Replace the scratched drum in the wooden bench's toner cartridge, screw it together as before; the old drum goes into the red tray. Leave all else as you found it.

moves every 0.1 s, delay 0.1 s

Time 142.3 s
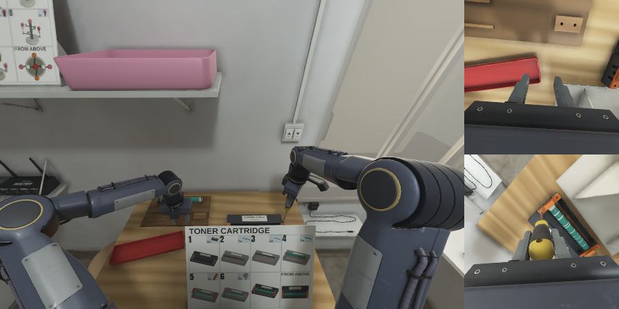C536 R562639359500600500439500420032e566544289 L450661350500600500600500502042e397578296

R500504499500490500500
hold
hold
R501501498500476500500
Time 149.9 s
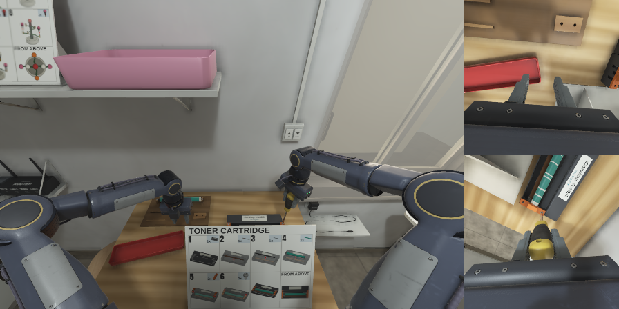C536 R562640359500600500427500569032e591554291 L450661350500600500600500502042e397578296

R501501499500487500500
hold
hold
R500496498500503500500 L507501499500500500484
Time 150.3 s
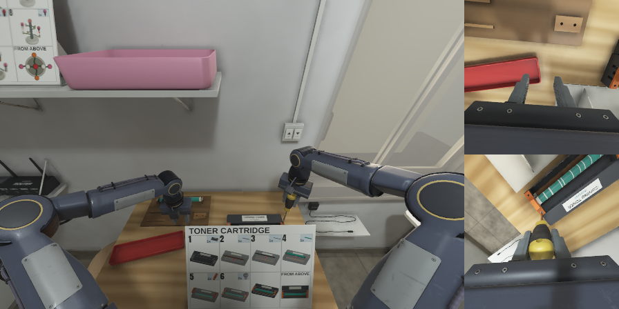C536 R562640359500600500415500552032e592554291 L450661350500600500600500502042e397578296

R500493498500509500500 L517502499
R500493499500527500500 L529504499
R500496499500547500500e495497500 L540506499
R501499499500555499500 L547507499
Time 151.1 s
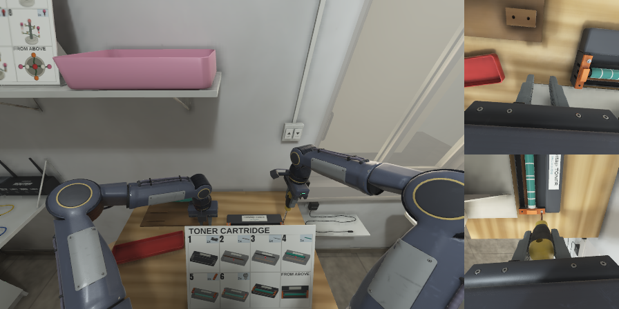C536 R562638358500600500512500599032e586550289 L481666349500600500600500502026e417583316

R500499499500557500500 L543506499
R500499499500558500500 L533505499
R499499499500557500500 L521503499
R499499499500557500500 L510501499
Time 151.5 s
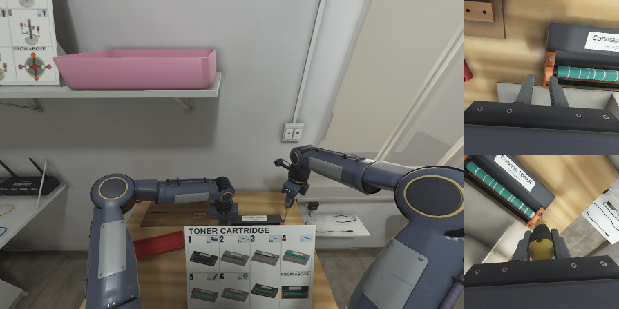C536 R562638358500600500583500556032e582548289 L497669349500600500600500502026e429586322

R499498499500557500500
R500498499500557500500
R500499499500557500500
R499499499500558500500
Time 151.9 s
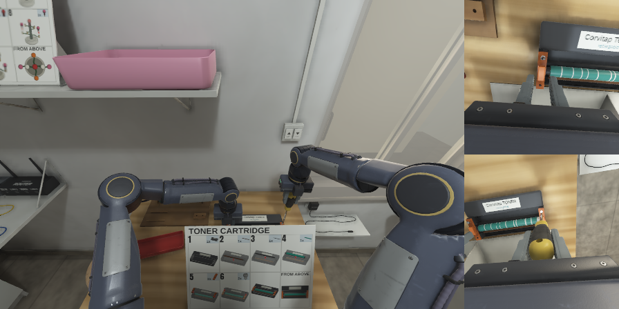C536 R562638358500600500597500475032e578547289 L499669350500600500600500502026e429586323

R499499499500558500500
R500499499500558500500
R500499499500557500500
R500499499500558500500
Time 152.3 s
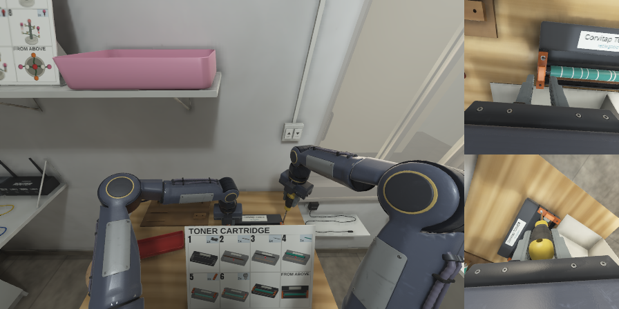C536 R562638358500600500545500410032e573545288 L499669350500600500600500502026e429586323

R500499499500558499500
R500499499500557499500
R499500499500554500500
R499501499500537500500e495500502
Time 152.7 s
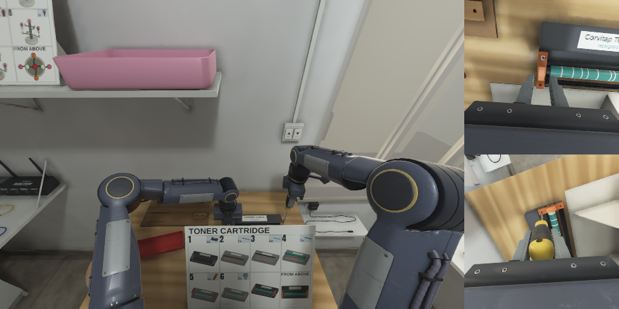C536 R562638359500600500461500408032e568544289 L499669350500600500600500502026e429586323

R500502499500519500500
R501504499501500500500
R500505498501485500500
R499502498500467500500
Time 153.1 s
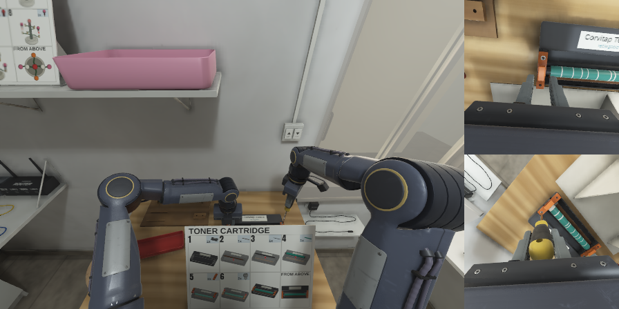C536 R562640359500600500444500417032e568545289 L499669350500600500600500502026e429586323

R500500499500451500500
R500500499499443500500
R500500499500443500500
R500500498500443500500
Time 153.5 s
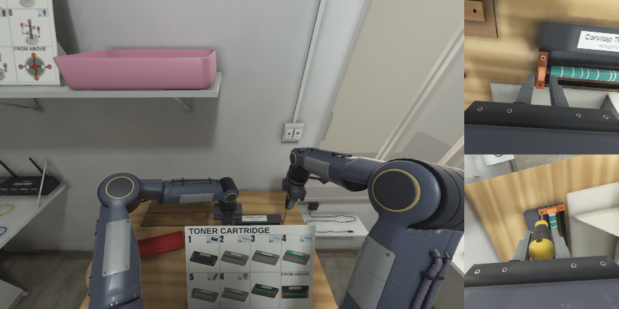C536 R562640359500600500512500401032e573546289 L499669350500600500600500502026e429586323

R500500498500443500500
R500500499500442499500
R500500499499443499500
R500500499499443500500
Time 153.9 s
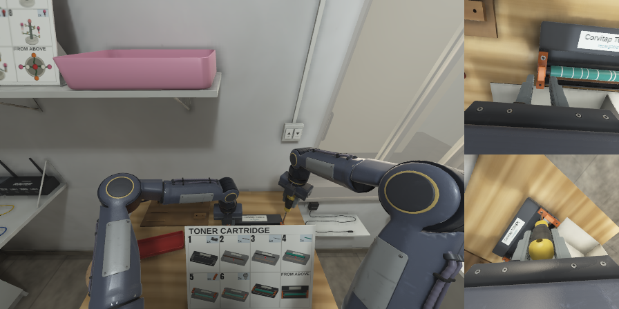C536 R561640359500600501582500443032e577547289 L499669350500600500600500502026e429586323

R500500498500442500500
R500500498500442500500
R500500499500442499500
R500500499500443499500
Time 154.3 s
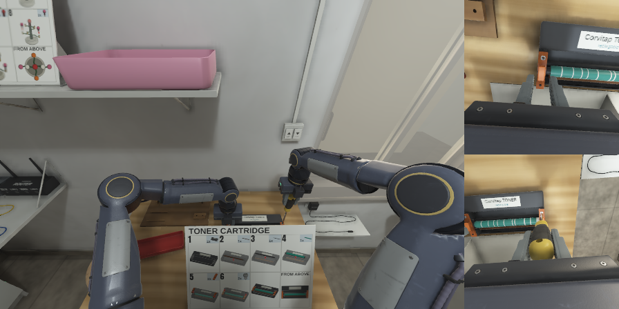C536 R562640359500600501597500525032e581548289 L499669350500600500600500502026e429586323

R500500499500442499500
R500500499500443500500
R500500499500442500500e513508504
R500500499500442500500
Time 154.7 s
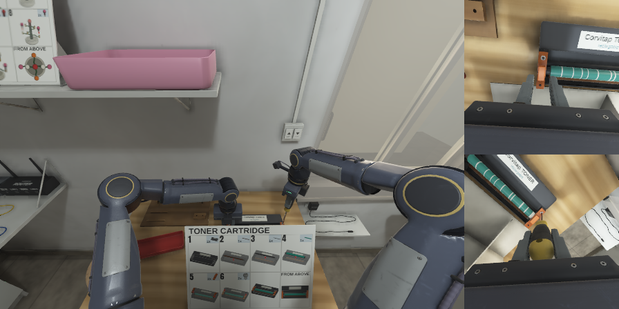C536 R562640359499600500544500590032e586551290 L499669350500600500600500502026e429586323

R500500499500442499500
R500500499500443499500
R500500499500442500500
R500500499500443500500
